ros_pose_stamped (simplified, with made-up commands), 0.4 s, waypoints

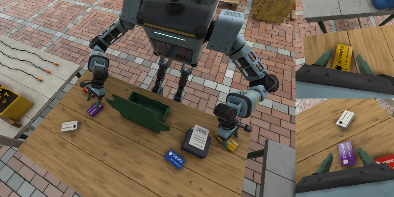R 583 -314 81, 62 -16 -77, -24 -97 0, 76. L 448 488 52, 23 52 -82, 92 -40 0, 76. Base. Camera 768 209 828, -41 -26 -87, -44 89 -6
right_pose: {position: {x: 0.5833, y: -0.3141, z: 0.0812}, orientation: {x: 0.933, y: -0.116, z: 0.339, w: 0.042}}
right_gripper: {position: 0.0760}
left_pose: {position: {x: 0.4483, y: 0.4881, z: 0.0517}, orientation: {x: -0.799, y: -0.521, z: -0.252, w: 0.163}}
left_gripper: {position: 0.0760}
base: {forward: 0.0000, left: 0.0000, turn_left: 0.000}

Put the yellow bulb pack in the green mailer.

right_pose: {position: {x: 0.5833, y: -0.3136, z: 0.0810}, orientation: {x: 0.933, y: -0.115, z: 0.339, w: 0.042}}
left_pose: {position: {x: 0.4520, y: 0.5029, z: 0.0217}, orientation: {x: -0.796, y: -0.525, z: -0.252, w: 0.164}}
